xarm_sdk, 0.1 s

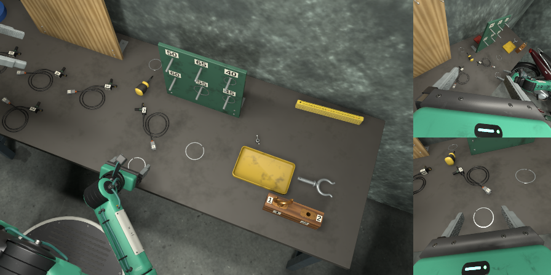R 467 -240 49, 73 -1 -69, 0 -100 2, 90. L 562 79 393, 38 -67 -64, -76 -62 20, 110. Base. Camera 163 -624 1289, 35 15 -92, 37 -93 0
right.set_servo_cartesian([467.0, -240.3, 49.0, 178.7, -46.6, 0.8])
right.set_gripper_position(692)
left.set_servo_cartesian([562.3, 79.0, 392.8, 162.9, -48.2, -38.1])
left.set_gripper_position(850)
base.move(0.0, 0.0, 0.0)

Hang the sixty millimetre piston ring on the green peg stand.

right.set_servo_cartesian([469.1, -239.8, 44.2, 178.7, -46.6, 0.8])
right.set_gripper_position(607)
left.set_servo_cartesian([562.1, 78.9, 392.9, 162.9, -48.3, -38.0])
base.move(0.1, -0.2, 0.0)
